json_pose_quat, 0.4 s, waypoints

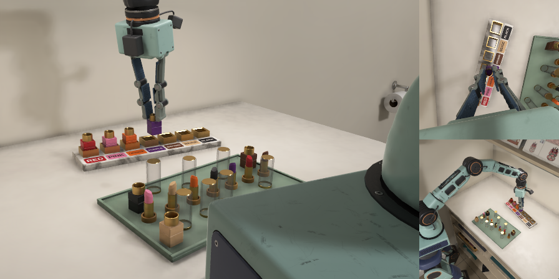R 694 -5 96, 9 -14 -99, -80 -60 1, 19. Camera -92 263 328, 84 -43 -34, -44 -90 4
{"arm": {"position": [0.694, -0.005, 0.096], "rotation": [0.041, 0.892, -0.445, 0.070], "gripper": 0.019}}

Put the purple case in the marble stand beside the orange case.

{"arm": {"position": [0.708, 0.003, 0.091], "rotation": [0.036, 0.891, -0.447, 0.077], "gripper": 0.017}}
